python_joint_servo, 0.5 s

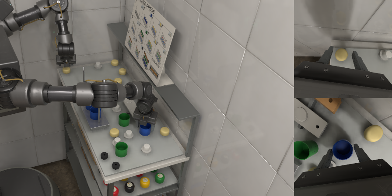R joints 102 37 -126 72 -50 20 -95, 658 -362 49, 18 19 -97, 71 -70 0, 67. L joints 114 -1 -144 120 -75 1 93, 465 299 75, 17 66 -73, 97 -25 0, 60. Torso joints 719. Base. Camera -50 -1458 1219, 43 67 -60, 88 -47 9
right.servo_j([1.785, 0.650, -2.199, 1.255, -0.867, 0.348, -1.656])
right.gripper.move(0.067)
left.servo_j([1.982, -0.012, -2.517, 2.089, -1.305, 0.019, 1.628])
left.gripper.move(0.060)
torso.move(0.719)
base.move(0.000, 0.000, 0.000)

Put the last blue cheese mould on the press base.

right.servo_j([1.787, 0.650, -2.198, 1.258, -0.869, 0.347, -1.655])
right.gripper.move(0.053)
